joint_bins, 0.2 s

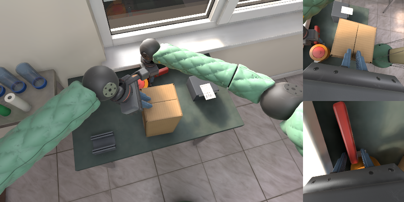R joints 73 9 -86 53 -104 80 -55, 970 40 31, 0 0 -100, -99 -17 0, 44. L joints 80 51 -84 110 105 -63 -41, 733 114 259, -4 -57 -82, -100 8 0, 16. Torso joints 693. Base. Camera 506 178 805, 38 -13 -91, -27 -96 3

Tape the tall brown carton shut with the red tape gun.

128 128 128 129 127 127 130 101 128 128 128 128 128 128 128 38 128 128 128 128
